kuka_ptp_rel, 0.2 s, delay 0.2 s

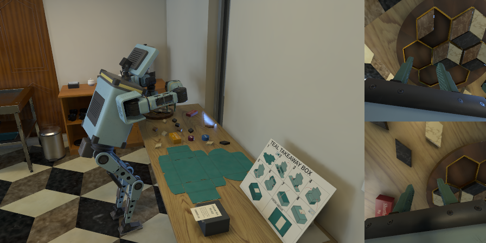R joints 123 11 -95 91 -83 86 25, 478 13 74, 0 0 -100, -81 58 0, 52. L joints 111 49 -79 129 92 -99 -65, 384 190 83, 0 1 -100, 56 -83 -1, 52. Torso joints 411. Base. Camera -517 -1827 880, 47 79 -40, 86 -51 0

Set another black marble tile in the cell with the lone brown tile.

R: PTP_REL {A1 0.29, A2 7.40, A3 -0.05, A4 4.64, A5 -0.52, A6 0.69, A7 -6.72}
L: PTP_REL {A1 1.08, A2 -8.43, A3 -1.59, A4 -6.74, A5 -0.82, A6 0.62, A7 1.72}
SET_torso({t1 -1.3})
